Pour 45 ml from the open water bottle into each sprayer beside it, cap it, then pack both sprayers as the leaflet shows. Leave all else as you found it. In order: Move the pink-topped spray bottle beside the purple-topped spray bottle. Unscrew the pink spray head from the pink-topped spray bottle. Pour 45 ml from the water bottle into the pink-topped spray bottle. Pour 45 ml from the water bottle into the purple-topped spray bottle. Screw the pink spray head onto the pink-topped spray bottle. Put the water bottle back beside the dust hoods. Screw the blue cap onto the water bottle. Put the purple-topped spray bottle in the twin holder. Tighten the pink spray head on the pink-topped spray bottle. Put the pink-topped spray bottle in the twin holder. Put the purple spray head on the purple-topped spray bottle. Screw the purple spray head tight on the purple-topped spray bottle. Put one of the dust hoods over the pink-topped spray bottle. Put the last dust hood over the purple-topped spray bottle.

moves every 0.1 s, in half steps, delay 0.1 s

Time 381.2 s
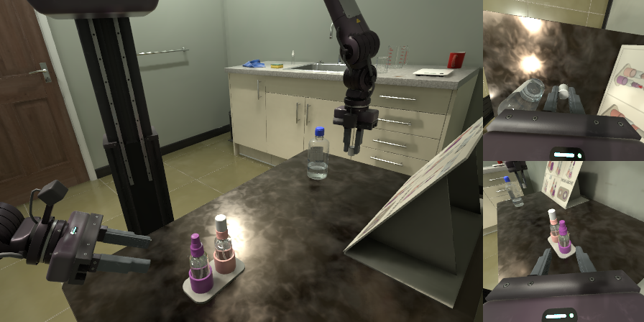C525 R454585335585547524527500404048e351509363 L576584433501600499575499434020e545450462

L427472421500492500500
L412484419
L404490419
L402492421
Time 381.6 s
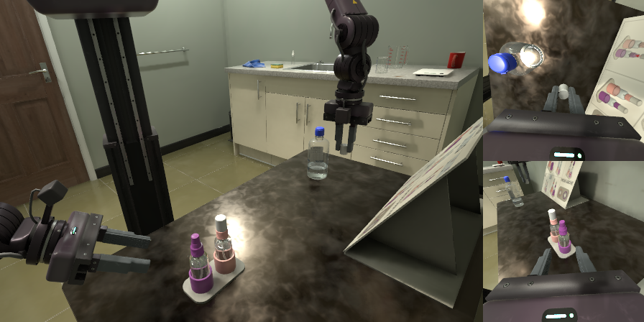C525 R454585335585547524527500404048e351509363 L560579415501600500579499438020e546450459

L402492421
L404492419
L404492419
L404492419e504522418
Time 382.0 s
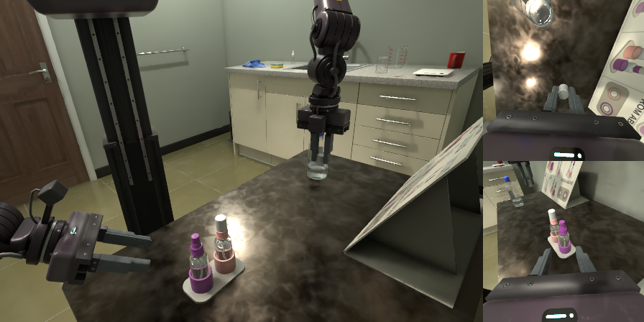C525 R454585335585547524527500404048e351509363 L539577397501600500579499438020e548455448

L404492421
L404492421
L404492421
L404492419
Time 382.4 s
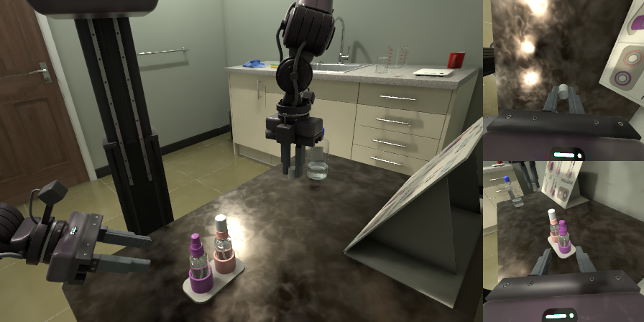C525 R454585335585547524527500404048e351509363 L518576380500600500579499438020e546461428

L404492421
L404492421
L406492420
L406490420
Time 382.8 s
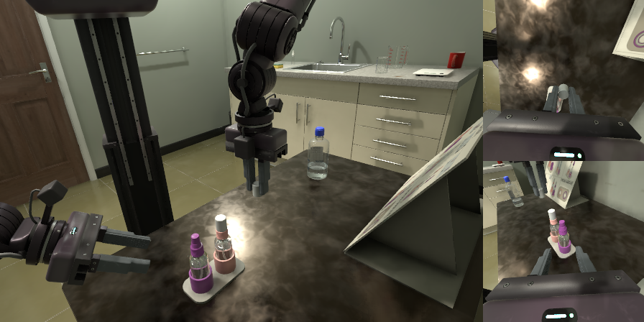C525 R454585335585547524527500404048e351509363 L497575362500600500579500438020e537467407

L407492424e433516406
L416498431
L433502444
L453508462
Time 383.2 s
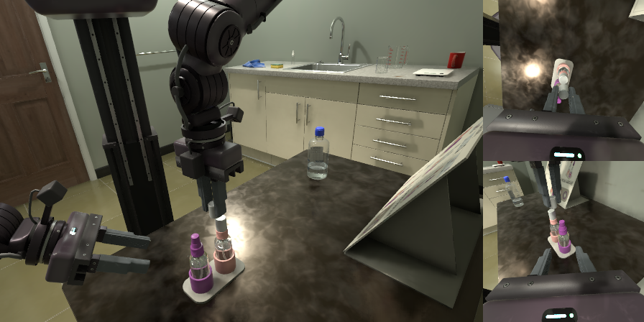C525 R453585335585547524527500404048e351509363 L478574345501600500579500438020e523471390

L472512480
L489512495
L499508502
hold
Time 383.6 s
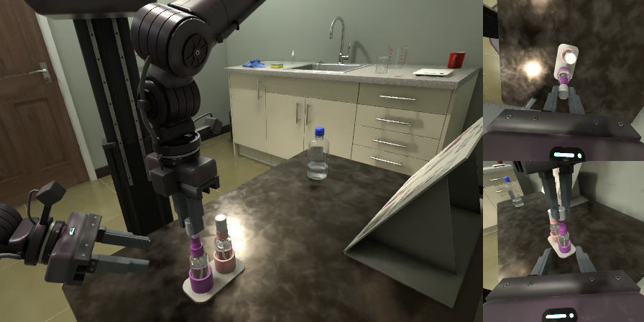C525 R453585335585547524527500404048e351509363 L472577341501600500579499438020e519473387

hold
hold
hold
hold
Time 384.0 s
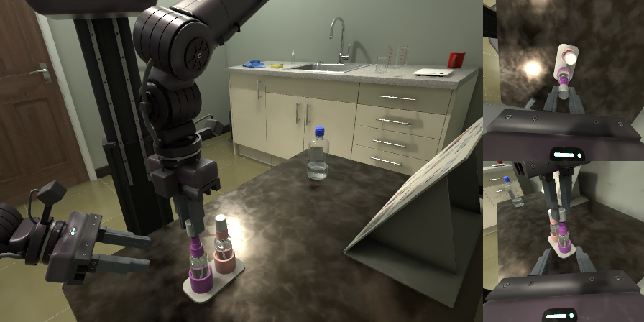C525 R453585335585547524527500404048e351509363 L473577341500600500579499438020e519473387

L501498502
L503500503
hold
hold
